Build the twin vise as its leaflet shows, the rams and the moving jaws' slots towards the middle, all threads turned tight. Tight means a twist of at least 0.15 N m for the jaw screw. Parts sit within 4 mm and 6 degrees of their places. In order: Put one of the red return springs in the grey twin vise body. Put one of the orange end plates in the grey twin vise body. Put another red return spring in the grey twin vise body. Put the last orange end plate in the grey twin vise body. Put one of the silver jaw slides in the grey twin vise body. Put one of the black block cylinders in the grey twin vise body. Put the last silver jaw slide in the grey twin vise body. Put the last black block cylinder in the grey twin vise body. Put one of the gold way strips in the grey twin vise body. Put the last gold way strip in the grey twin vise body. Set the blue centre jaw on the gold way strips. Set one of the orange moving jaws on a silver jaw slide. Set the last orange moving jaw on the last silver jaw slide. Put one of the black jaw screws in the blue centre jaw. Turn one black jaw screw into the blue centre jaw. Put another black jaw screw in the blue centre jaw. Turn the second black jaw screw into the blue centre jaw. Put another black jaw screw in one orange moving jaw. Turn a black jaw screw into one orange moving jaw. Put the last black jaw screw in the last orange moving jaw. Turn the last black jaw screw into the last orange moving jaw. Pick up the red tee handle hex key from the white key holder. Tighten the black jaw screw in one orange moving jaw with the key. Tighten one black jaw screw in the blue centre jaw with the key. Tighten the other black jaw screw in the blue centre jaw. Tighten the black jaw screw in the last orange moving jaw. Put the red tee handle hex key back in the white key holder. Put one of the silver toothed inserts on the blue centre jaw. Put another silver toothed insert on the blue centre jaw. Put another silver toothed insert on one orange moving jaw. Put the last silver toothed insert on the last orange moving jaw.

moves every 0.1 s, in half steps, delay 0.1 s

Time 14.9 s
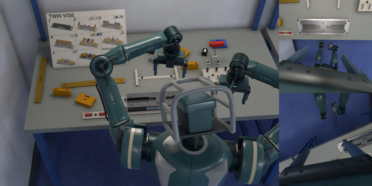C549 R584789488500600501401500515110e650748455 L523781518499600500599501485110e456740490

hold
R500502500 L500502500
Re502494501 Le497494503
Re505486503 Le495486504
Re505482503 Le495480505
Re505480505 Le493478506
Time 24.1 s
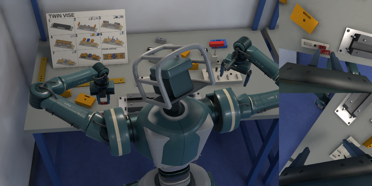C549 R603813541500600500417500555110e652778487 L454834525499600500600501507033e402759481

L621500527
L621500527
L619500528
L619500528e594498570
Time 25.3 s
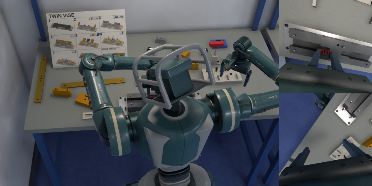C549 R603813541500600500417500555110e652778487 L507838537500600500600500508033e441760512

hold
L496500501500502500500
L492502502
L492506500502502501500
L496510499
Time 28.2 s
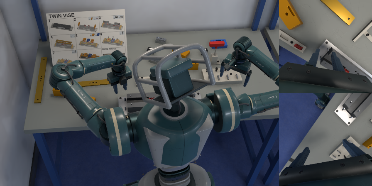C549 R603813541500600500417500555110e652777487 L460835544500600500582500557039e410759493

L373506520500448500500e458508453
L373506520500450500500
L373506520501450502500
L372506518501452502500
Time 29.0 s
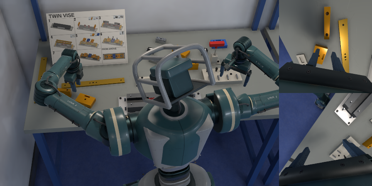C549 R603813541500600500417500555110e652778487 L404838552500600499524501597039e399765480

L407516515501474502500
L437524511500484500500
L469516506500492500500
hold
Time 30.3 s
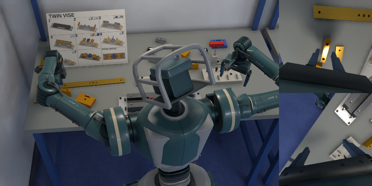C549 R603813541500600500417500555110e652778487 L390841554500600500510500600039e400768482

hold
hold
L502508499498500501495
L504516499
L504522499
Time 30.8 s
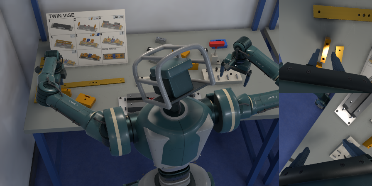C549 R603813541500600500417500555110e652778487 L390842554500600499510501600034e401769483

L501522498
L499522498
L498520501
L501516502
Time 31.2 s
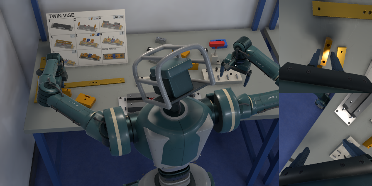C549 R603813541500600500417500555110e652778487 L390847554500600499510501600034e401771483

L500512500
hold
hold
hold
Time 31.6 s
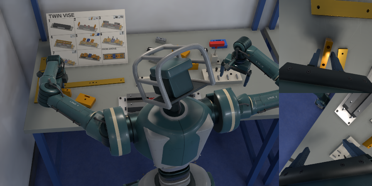C549 R603813541500600500417500555110e652778487 L390849554500600499510501600034e401772484

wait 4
L499500498500500500475
hold
L500500500
hold
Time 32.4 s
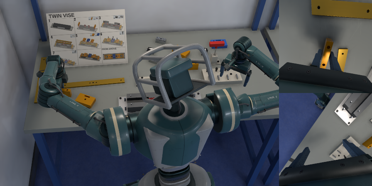C549 R603813541500600500417500555110e652778487 L390849553500600499510501600018e401772483

hold
hold
L502486499500504500500
L508458498500510500500
L533438493500520500500
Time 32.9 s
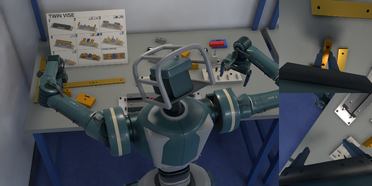C549 R603813541500600500417500555110e652778487 L391847553500600499512501599018e400770483

L571436485500534500500
L598450478500546500500e492462479
L611472474498552501500
L619488472498558501500
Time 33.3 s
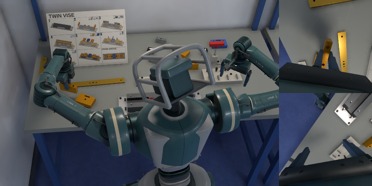C549 R603813541500600500417500555110e652777487 L407835550499600500539501592018e399763478

L621492473498562499500
L619492474499562498500
L621494473499564498500e516488522
L621496471499564498500e522484529
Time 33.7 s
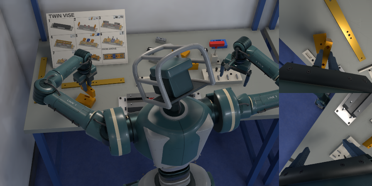C549 R603813541500600500417500555110e652778487 L432834544499600500576501565018e401760481

L621496471498560499500e529486538
L619494474499556498500e534488543
L617494474499550498500e542490549
L601502477500540500500e541494545
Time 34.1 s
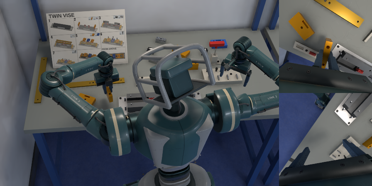C549 R603813541500600500417500555110e652778487 L458833538499600500597501526018e408758490

L574514482500528500500e535502538
L542518488499516498500e521506523
L517512495499508498500
L504506499
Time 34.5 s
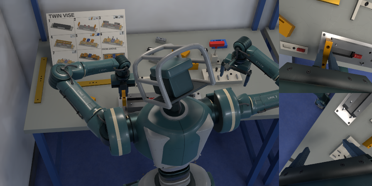C549 R603813541500600500417500555110e652777487 L472835535500600500600500508018e414758496

hold
hold
hold
L500500500500498500500
L498502501
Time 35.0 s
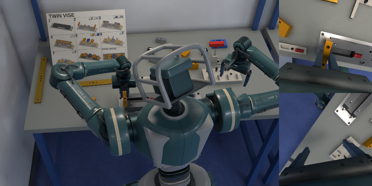C549 R603813541500600500417500555110e652777487 L472836535500600500600500507018e414758496

L498504501
L498508501
L500510500
L502510499
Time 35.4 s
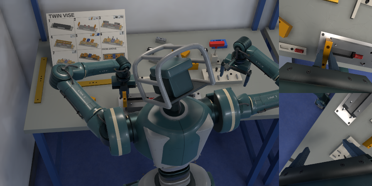C549 R603813541500600500417500555110e652777487 L472837535500600500600500508018e414759496

L502510499
L500510500
L500510500
L502510499
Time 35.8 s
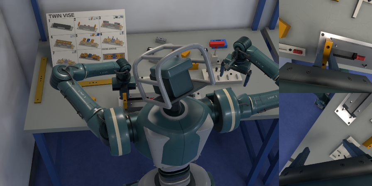C549 R603813541500600500417500555110e652777487 L472840535500600500600500508018e414761496

L502510499
L500510500
L499510498
L499510498
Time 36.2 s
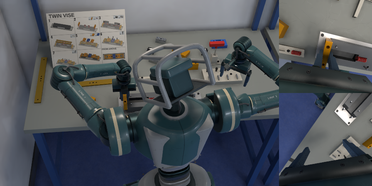C549 R603813541500600500417500555110e652777487 L472842535500600500600500508018e414762497

L499512498
L500512500
L500510500
L499510498
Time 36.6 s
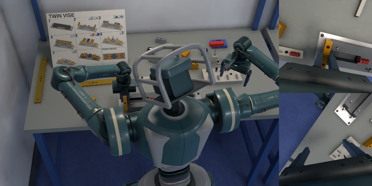C549 R603813541500600500417500555110e652777487 L472845535500600500600500508018e414763498

L499510498
L499510498
L499506498
hold
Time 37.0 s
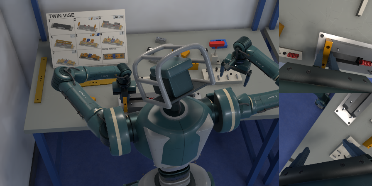C549 R603813541500600500417500555110e652777487 L472847535500600500600500508018e414764498

hold
L499502498498500501525
L500500500
L500498500
L500490500
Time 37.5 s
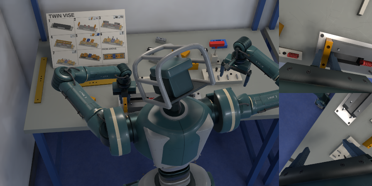C549 R603813541500600500417500555110e652777487 L472847535499600499600501508033e415764498

L500468500
L496446499
L479434491e480464470
L457440479e464466452
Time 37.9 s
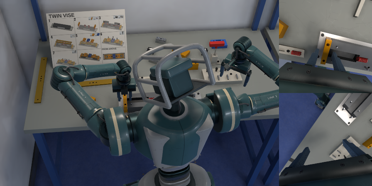C549 R603813541500600500417500555110e652777487 L472840535499600499600501508043e414761496

L430476463e447488436
L410516452
L405540449
L415552453
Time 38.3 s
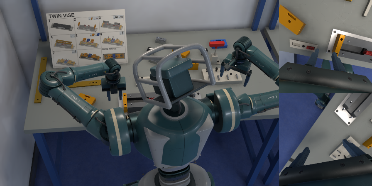C549 R603813541500600500417500555110e652778487 L455836526500600500600500508043e399761478

L442554468
L468548482
L488530493
hold
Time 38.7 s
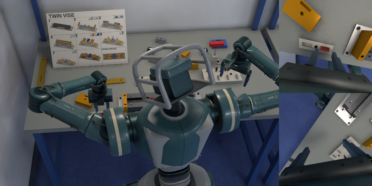C549 R603813541500600500417500555110e652778487 L445847520500600499600500508043e395766471

hold
hold
L501504504502500501500
L501510504
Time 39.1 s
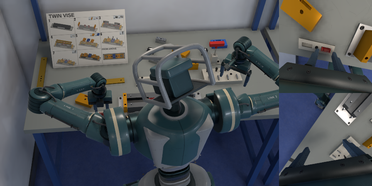C549 R603813541500600500417500555110e652778487 L445847520499600500600501508043e395766472

L502514501
L501514502
L500512500
L500510500
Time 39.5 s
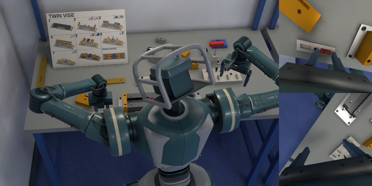C549 R603813541500600500417500555110e652778487 L445850521499600500600501508043e395767473

hold
hold
hold
L500500500502500499480
Le502492501
